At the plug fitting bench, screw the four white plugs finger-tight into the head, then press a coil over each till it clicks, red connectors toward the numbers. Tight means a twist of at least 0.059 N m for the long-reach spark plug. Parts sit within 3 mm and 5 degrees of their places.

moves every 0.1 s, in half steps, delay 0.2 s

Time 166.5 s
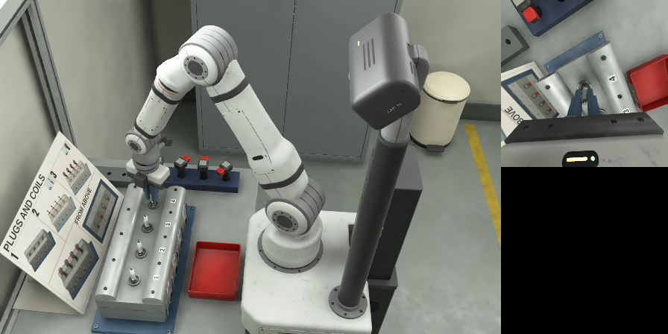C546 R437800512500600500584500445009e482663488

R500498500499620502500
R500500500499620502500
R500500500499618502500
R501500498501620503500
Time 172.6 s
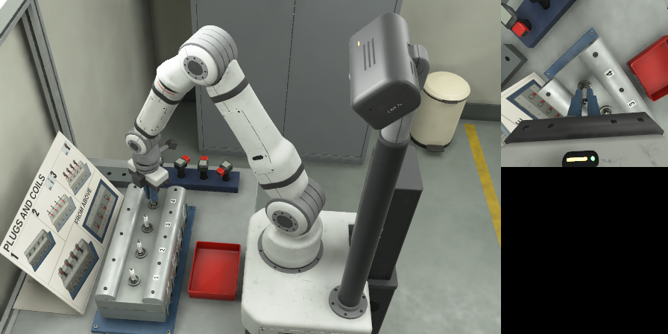C546 R437800512500600500571500429009e481663489

R500500500499618502500
R500500500499620502500
R501500498500620500500
R501500498500620500500
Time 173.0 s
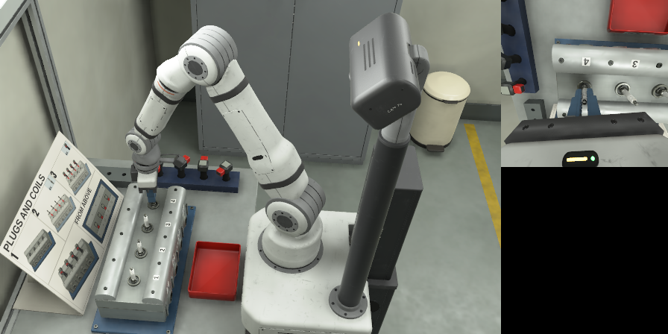C546 R437800512500600500496500400009e481663489

R501500498499620502500
R501500498499620502500
R501500498500620500500
R501500498500620500500
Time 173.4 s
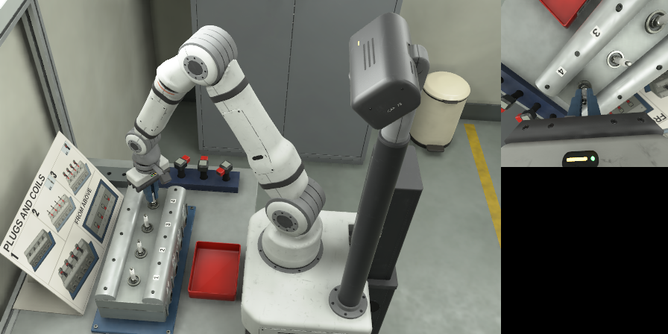C546 R437800512500600500423500436009e481663489

R501500498499620502500
R501500498499620502500
R501500498500620500500
R501500498500618500500
